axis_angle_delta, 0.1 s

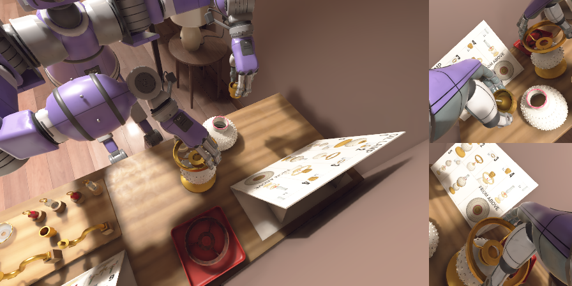R 559 87 180, 14 4 -99, 94 30 14, 96, tips 15 -23 118, 21 113 120, 4 113 121, -13 109 120. L 481 305 233, 0 0 -100, -93 37 0, 42, tips 15 -17 124, 24 -75 125, 7 -75 126, -11 -43 56. Camera 778 -81 672, -36 38 -85, 65 76 7

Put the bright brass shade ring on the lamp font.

right position: -0.1 0.0 0.0; rotation: 0.47 0.56 -0.68 0.2; thumb: -0.2 1.1 0.3; index: 0.0 -0.9 0.4; middle: 0.0 -0.5 0.2; ring: 0.0 -0.3 0.1
left position: 0.0 0.0 0.0; gripper: 2.8; thumb: 0.2 -2.0 -0.4; index: -0.1 1.1 -0.2; middle: 0.0 0.9 -0.2; ring: 0.0 0.0 0.0
